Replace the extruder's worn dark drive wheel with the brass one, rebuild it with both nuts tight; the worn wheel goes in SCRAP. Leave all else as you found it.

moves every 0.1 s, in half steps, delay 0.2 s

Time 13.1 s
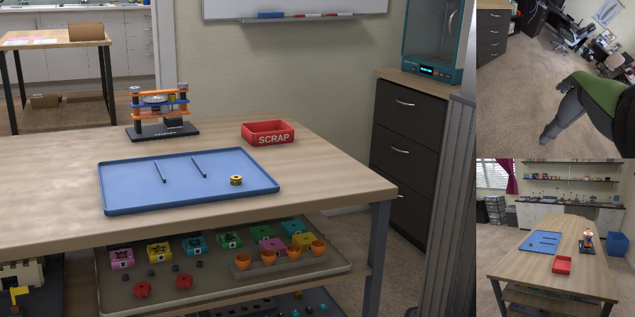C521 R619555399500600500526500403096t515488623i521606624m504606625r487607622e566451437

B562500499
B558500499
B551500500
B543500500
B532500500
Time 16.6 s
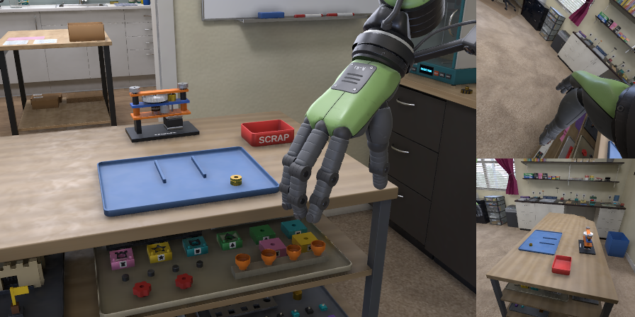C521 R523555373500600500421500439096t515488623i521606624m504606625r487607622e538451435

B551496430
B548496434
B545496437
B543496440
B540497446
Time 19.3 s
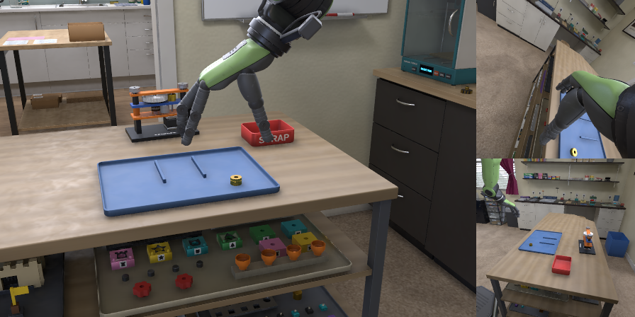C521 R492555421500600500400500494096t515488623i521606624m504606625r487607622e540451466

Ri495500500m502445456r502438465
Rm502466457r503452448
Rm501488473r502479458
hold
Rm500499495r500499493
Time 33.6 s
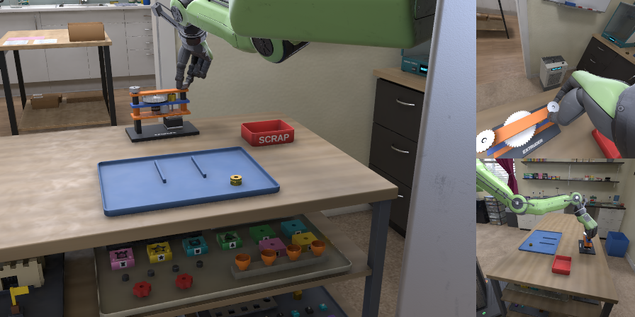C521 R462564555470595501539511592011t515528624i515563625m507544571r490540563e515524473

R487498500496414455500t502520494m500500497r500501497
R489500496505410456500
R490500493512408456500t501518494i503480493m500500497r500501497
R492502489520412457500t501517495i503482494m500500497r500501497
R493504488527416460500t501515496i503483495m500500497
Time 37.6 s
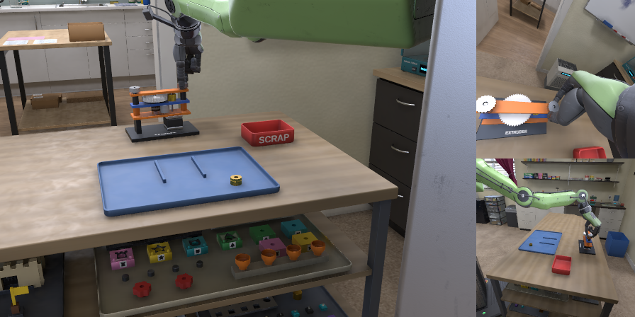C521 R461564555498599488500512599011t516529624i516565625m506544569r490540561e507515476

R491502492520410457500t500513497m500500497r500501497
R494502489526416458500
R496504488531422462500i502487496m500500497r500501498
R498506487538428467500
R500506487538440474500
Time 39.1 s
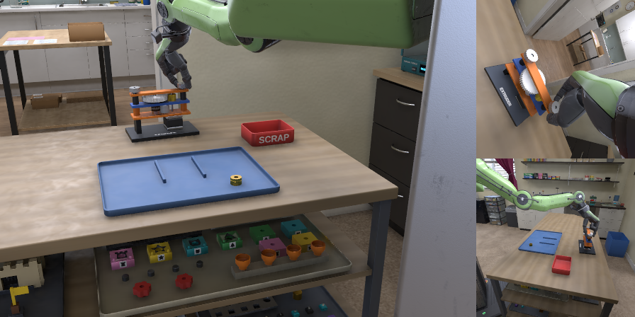C521 R461564555533594511440512579019t515524624i515571625m506544565r490542557e507519473

R511498502492602549500t499504500i500496500m500500506r500499506
R513502500502596549500i500495500
R510500497510590550500t500504500
R510502493518576554500t500503500i500495500
R508502491521560552500t500503500
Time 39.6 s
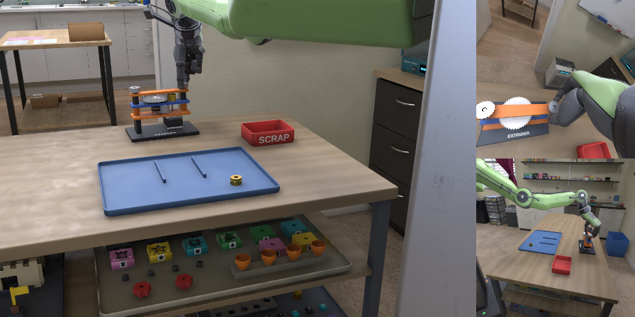C521 R462564555478597495529511595014t515526624i515567625m507543574r490540566e511519475

R505502494516534535500t501501500
R502500499507510512500t501506499i502492498m500500499r500501498
R495500504492488483500t501512497i502487496m500500497r500500497
R490498507481468464500t501514496
R488496507481448454500t501516496i502487496m500500497r500500497
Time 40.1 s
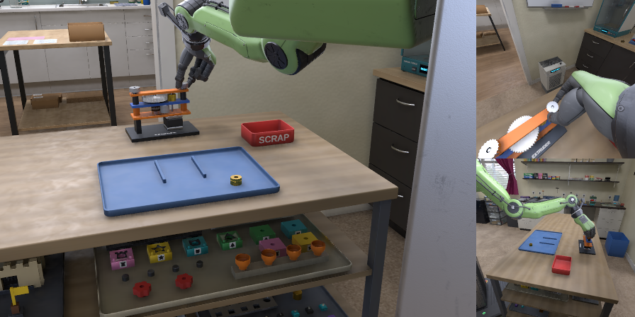C521 R462564555457589514551512585012t515527624i516564625m507543573r490540565e520528471

R489496506485432454500m500500497r500500497
R490498503491422454500m500500497
R490498500498416457500m500500497r500501497
R489500496505410456500
R490500493512408456500t502514496m500500497r500501497
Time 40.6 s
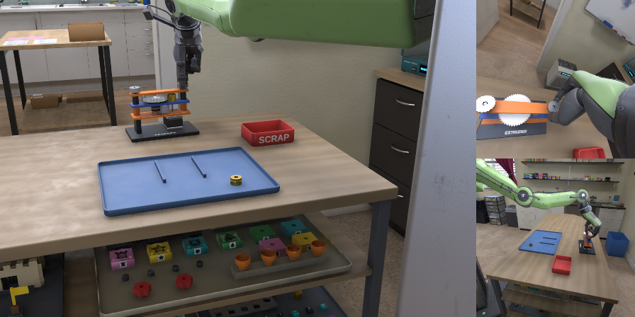C521 R462564555498599488500512599011t515529624i516564625m507544568r490540561e507515476

R490502490520410457500
R493502488526414458500m500500497r500501498
R495504486531422462500
R498506487536430468500
R499506486538438474500i502485496m500501499r500501499
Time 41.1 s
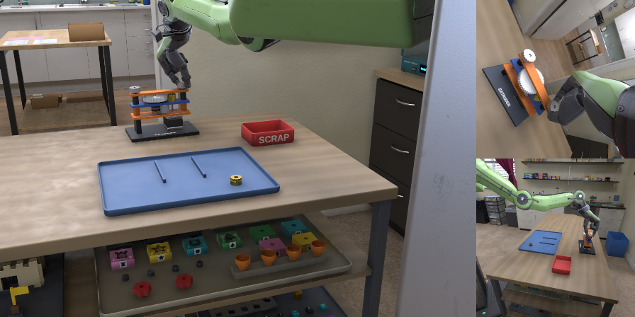C521 R461564555537590522430512570010t516529624i515565625m507544564r490542557e507519473

R500506487536450478500t500510497i501489497
R501504492523470488500t500503499i500496499
R501502494511488494500t500499500i501500500m500499501r500499501
Rt500497500i501502500
Rt500496500i501503500
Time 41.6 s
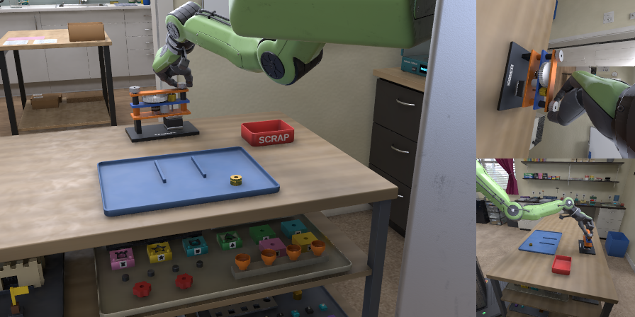C521 R461564554534571562408512537012t516529624i515566626m507545563r490543556e518532466

Rt500496500i500503500
R500500500500500500500t500496500i500503499m500500504r500499504
Rm500500506r500499505
R498498501496504501500i500501500m500500506r500498506
R499496506480526510500m499500506r500499505
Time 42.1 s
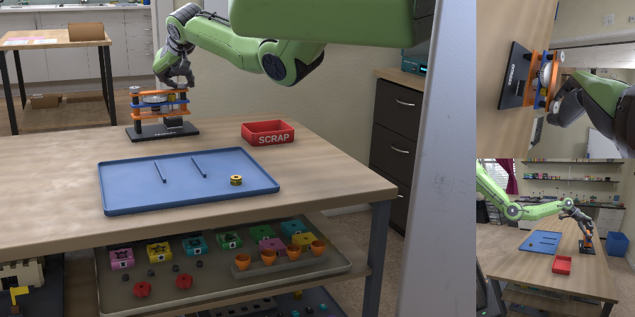C521 R461564554534570563407512536018t515524624i515571625m507543566r490541559e519533466

R497494510461552522500r500500504
R497492512456572531500m500500503
R501494512458582537500
R506494511465590544500
R507494510473596548500
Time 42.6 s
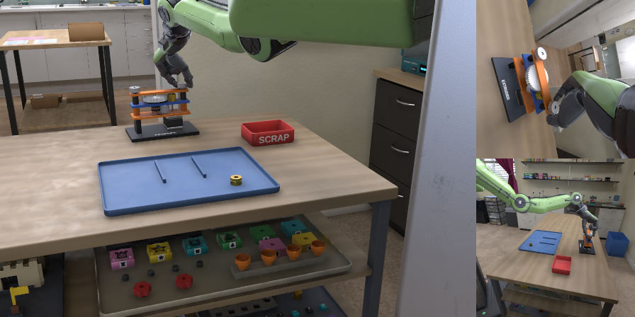C521 R461564555536592518433512574020t515523624i516572626m506543574r490541566e507519473

R510496507482600549500
R512498503492600549500t500503500i500496500
R513502500502596549500t500504500i500495500
R512502496508590551500i500495500
R510502493517576552500t500503501i500495500
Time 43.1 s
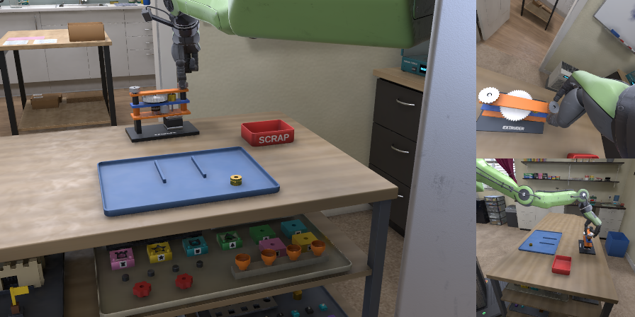C521 R461564555494599489506512599017t516524624i516570626m507543574r490541566e506514476

R508502491521558552500t500503500
R507502492516534535500t499504500i499499500
Rt500503499i500495499
R494500505492488486500t500508498i501490497m500500498r500500498
R490498507481466464500t501514496i502485495m500500497r500500497
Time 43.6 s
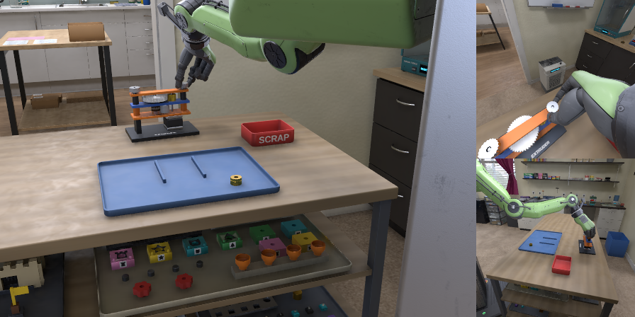C521 R462564555455588515552512585012t515527625i515566626m507543574r490541566e520528471

R489496506481448454500t501515496m500500497
R489496506485434454500t501515496i502486496m500500497r500500497
R490498503491422454500m500500497r500500497
R490498500498414457500m500500497
R489500496505410456500m500500497r500501497
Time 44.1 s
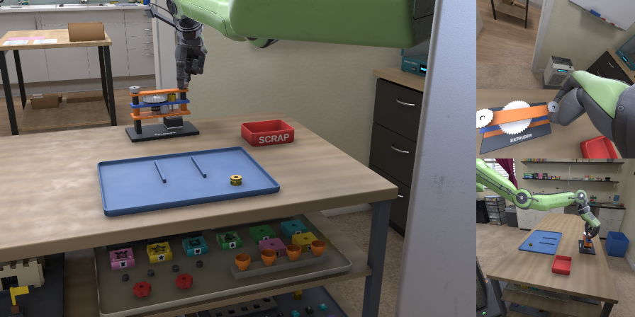C521 R462564555488599490515512598011t515528624i515564625m507543570r490541562e509517475

R490500493512410456500
R493502490519410456500m500500497r500501497
R493502488526414458500
R495504486532422463500
R498504487536430468500t500513496m500501498r500501499
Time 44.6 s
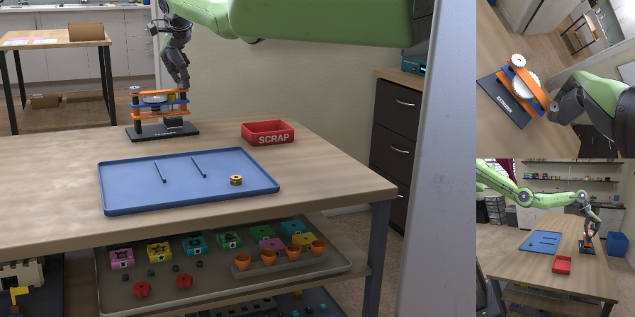C521 R461564555533594511440511579010t516529624i515565626m507543566r490542558e506516475

R500504487537438472500
R502506489536450478500t500510498i502488497
R501504492523470488500t500503499i501496499m500499501
R501500494506492495500t500499500i500501500r500499501
R500498503482524509500t500497500i500501500
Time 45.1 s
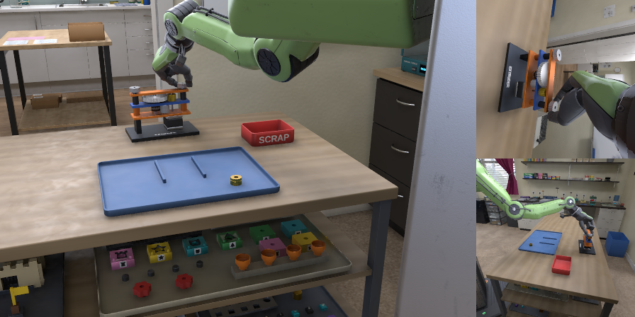C521 R461564554534571561408512537011t516529624i515566626m507544563r490543556e518532467

R497496510461552522500t500496500i500502499
R498494511456570531500t500495500i500503499
R501494512458582537500t500496500i500505499m500500505r500499504
R507494512465590544500i500503500m499500506r500499505
R508494511473596548500m499500506r500499506
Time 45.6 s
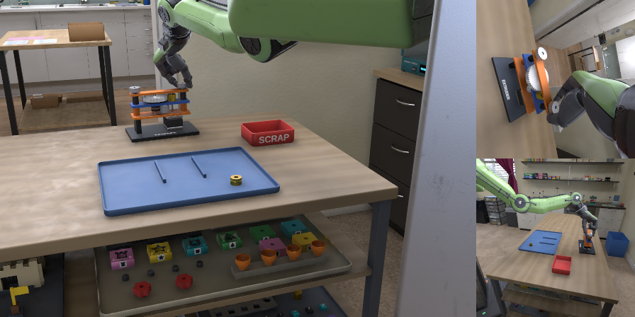C521 R461564555536592518434512574018t516524624i515571625m507543565r490541558e507519473

R509496506482600549500m499500505r500499505
R510498503492602549500t499504500i500497500m500501504r500500504
R512500499502596549500i500495500m500501503
R512500496508590551500r500500501
R511504494518576554500t500503500i500495500
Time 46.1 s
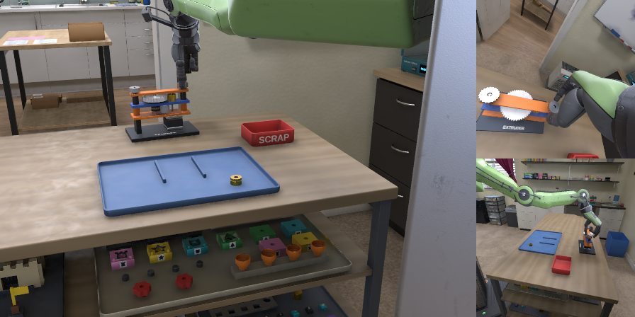C521 R461564555494599489506512599018t515525624i515571625m506543573r490540565e506514476

R510504493522560553500t500503500i500495500
R507502492516534535500t500499500i500499500
R502500499506510511500t501504499i501496499m500500499r500500499
R494498505491486484500t501510497i501491497m500500497r500500497
R490498507481468464500t502514496i502488496
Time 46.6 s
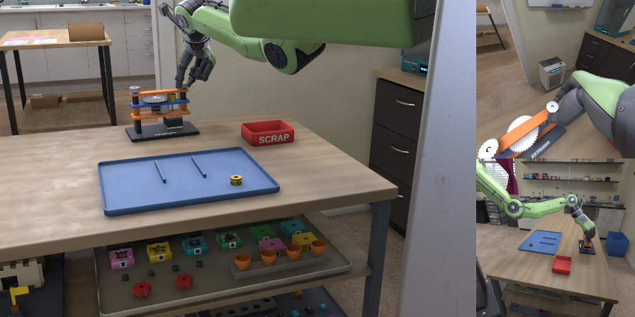C521 R463564555455588515552512585014t515526624i515566625m506544574r490540566e520528471

R490496507482448456500m500500497r500500497
R489496506485434454500t502514497i502489497m500500497r500500497
R490498503491422454500t502513497m500500497
R488498501496414455500m500500497r500500497
R488500497505412456500m500500497r500501497
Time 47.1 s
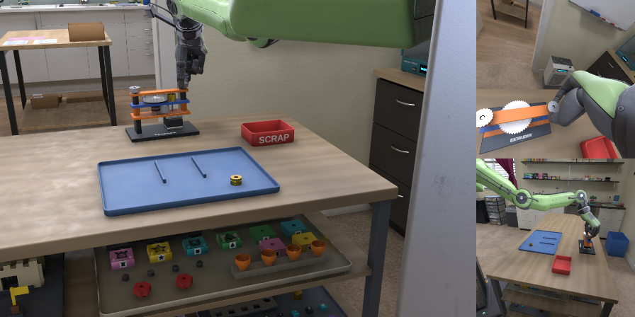C521 R462564555494599489507512599011t515528624i516564625m506544569r490540561e507515476

R488500494512410456500
R490502490520410457500i502488497m500500497r500501497
R493502488526414458500
R495504486531422462500
R496506485538428467500i502486496m500501498r500501499
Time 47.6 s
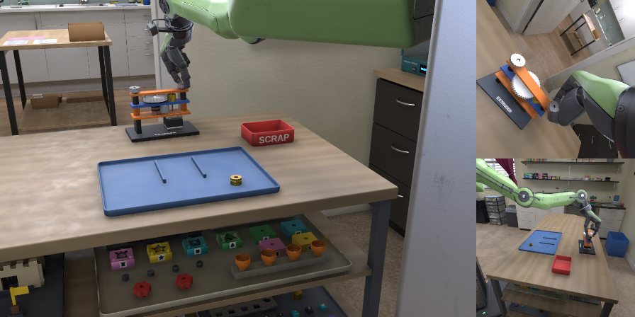C521 R461564555533594511440511580011t515529624i516565625m506544565r490541557e506516475

R498506484538438474500
R499506486534450479500t500508498i501490497
R500504490522470486500t500503499i500496499m500499501
R500502493510488493500t500499500i500501500r500499500
R499502496503496498500t501498500i501502500
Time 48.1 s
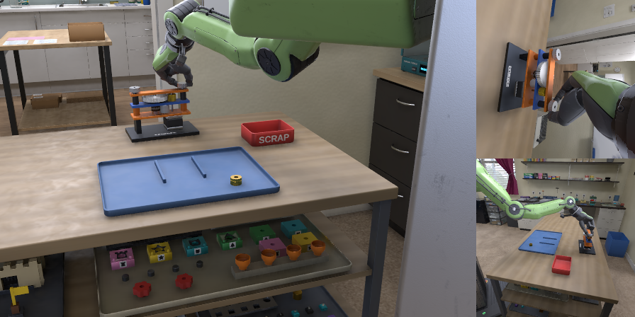C521 R461564555534571561408512537011t515529624i515566625m506545563r490542556e518532467

Rt501497500i501503500
Rt501497500i501503500
Rt500497500i500502500
Rt500497500m500500504r500499504
Rt499498500i499501500m500500506r500499506
R502500499m500499507r500499508
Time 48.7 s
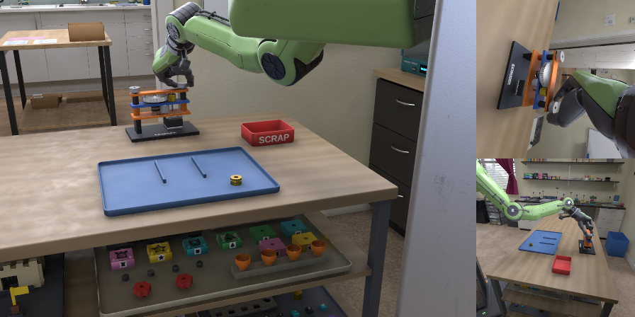C521 R461564554534570563407513536018t516524624i516570625m506544564r490541556e519532466

Rm500500506
Rt500499500m500499503r500500504
Rm500500502
Rm500501502
hold
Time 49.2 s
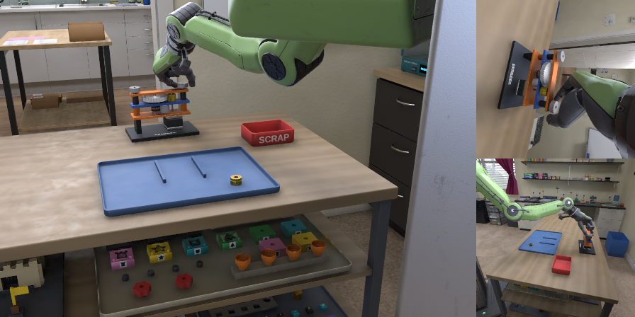C521 R461564554534570563408513536019t515523624i515571625m506543573r490540565e519532466

R500496503489514506500
R498494507470540517500
R496492511459564528500
R497494512456578535500
R501494512460586540500
R507496510468592544500
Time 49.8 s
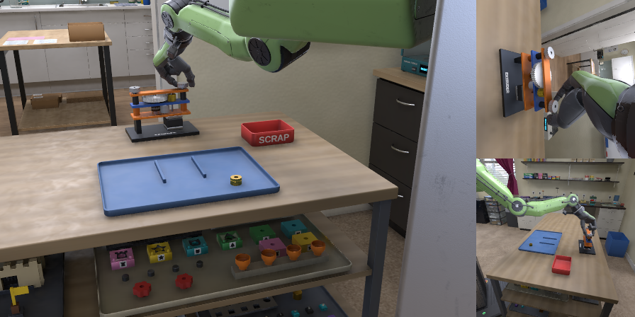C521 R461564554539584538419511558020t515522624i515571625m506544574r490540566e512525470

R510496507479598548500
R511498504487602550500
R511498502497600550500t500504500i500495500
R512500499506594551500
R511502494514582552500i500495500
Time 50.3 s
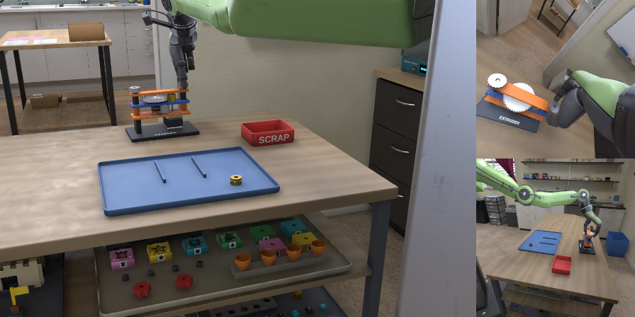C521 R461564555506599489488512599020t515522624i515571625m506544574r490540566e506513476

R510504493521568554500t500503500i500495500
R510504493518548544500i500499500
R504500495511522524500t500499500i500498499
R496498501499498498500t500504499i501494498m500500499r500500499
R492498506485476474500t500507499i501492498m500500497r500500497
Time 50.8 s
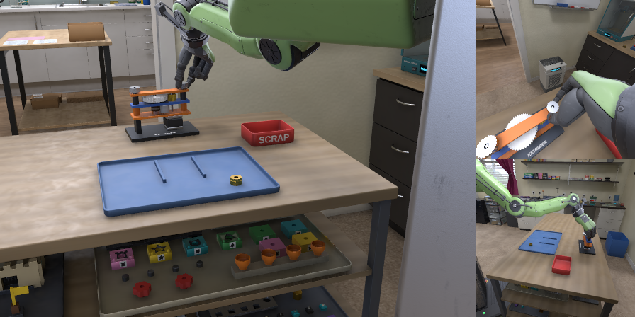C521 R462564555458590513550512586014t515526624i515565626m507544574r490540566e519527471

R490498507480458457500t501505499i501495499
R489498506484440455500t501506499i501495499m500500497r500500497
R490498503488428454500t501507498i501493498m500500497r500500497
R488500501494418455500t501508498i501491498m500500497
R489500498501412454500t501509498i501490497m500500497r500501497
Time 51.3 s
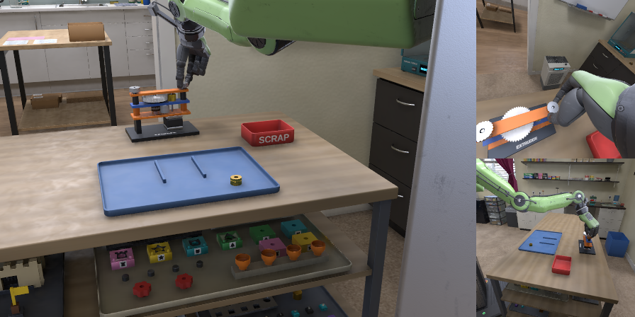C521 R462564555483598493522511597012t515527624i515564625m507544571r490540562e509516476

R488500494506408455500t501510498i502488497m500500497r500501497
R488502491515410456500t501511497i502487496m500500497
R490504487523412458500i502486496m500500497r500501498
R494504485530418460500m500500497r500501498
R495506484535424464500m500500497
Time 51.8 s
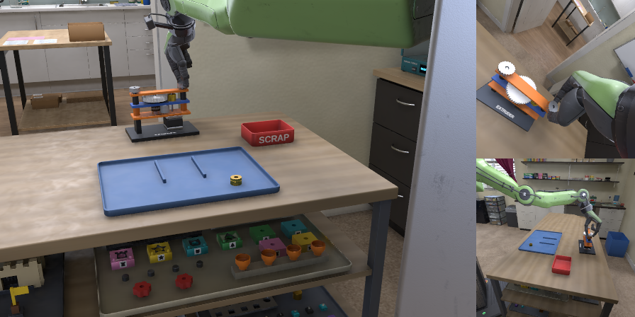C521 R461563555530595506447511584011t516529624i515564625m507544566r490541558e506517474

R497506482537434470500t500509498m500501498r500501499
R500506483536444475500
R500506487530460483500t500505499i501493498
R500504490516478491500t501500500i500499500m500499501r500499500
R501502494494506502500t501499500i500501500
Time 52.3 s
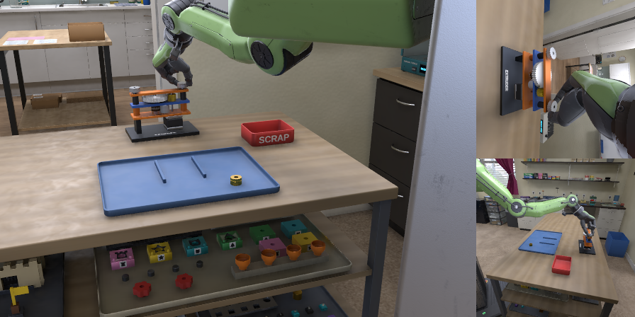C521 R461564555537576554411512544011t515529624i515565625m507545563r490543556e516529468

R498498501472538516500t501497500i500502500
R497496510458562527500t500496500i500502500
R500496513454578535500t500497500
R504494512461586542500i500502500r500500501
R507494510469594546500t500498500m500499505r500499505
